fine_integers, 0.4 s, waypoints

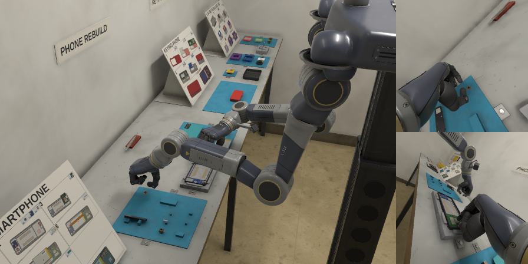R 427 -74 37, 26 51 -82, 38 73 57, 0, tips 21 44 80, 18 48 124, 6 43 74, -10 41 66, -22 39 60. L 571 154 35, 3 -1 -100, -99 12 -3, 6, tips 17 -32 106, 18 -62 108, 6 -44 75, -10 -40 67, -21 -39 59. Base. Camera 120 1131 849, 24 -84 -49, -96 -28 2
42716,-7369,3664,6859,27854,8776,0,2112,4375,8043,1763,4751,12448,606,4340,7403,-1023,4054,6583,-2238,3897,5954,57065,15350,3506,-20669,23408,-362,590,1747,-3191,10643,1808,-6200,10776,628,-4362,7468,-967,-4020,6659,-2088,-3884,5930,0,0,0

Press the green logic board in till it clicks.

42657,-7396,2578,6863,27858,8769,0,2099,4395,8131,1758,4770,12477,607,4340,7395,-1028,3977,6662,-2235,3897,5946,57055,15347,3503,-20670,23409,-363,577,1757,-3142,10569,1821,-6207,10778,623,-4367,7483,-972,-4025,6678,-2149,-3879,5889,-7,12,1
